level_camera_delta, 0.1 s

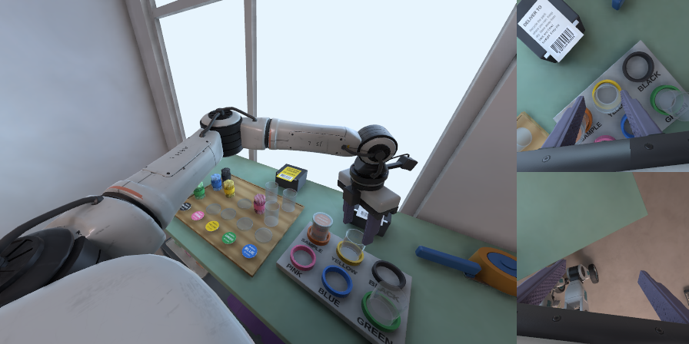R 462 230 -206, 0 100 0, 31 0 -95, 128. L 271 378 324, 20 98 5, 26 0 -97, 62. Base. Camera 503, 0 52 86, 100 0 0

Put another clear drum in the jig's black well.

R500500500 L470489542498500505506 B500500500
